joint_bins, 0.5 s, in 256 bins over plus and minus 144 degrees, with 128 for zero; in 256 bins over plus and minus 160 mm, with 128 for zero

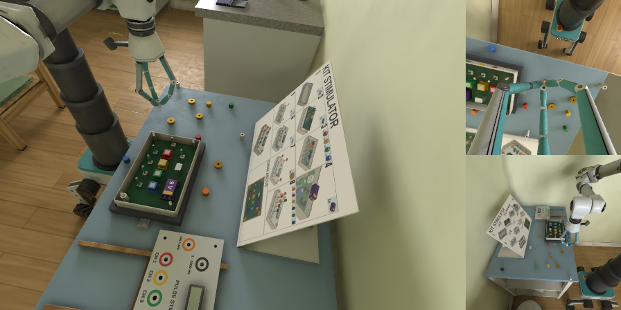R joints 51 47 -85 137 54 -92 15, 353 -112 95, 0 0 -100, 29 96 0, 8, tips 0 -9 198, 9 5 199, -10 6 199. Torso joints 480. Base. Camera 627 -630 557, -4 62 -78, 98 16 8

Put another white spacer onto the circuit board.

127 136 130 127 129 133 119 0 128 128 128 127 128 128 128 128 128 128 128 128 128
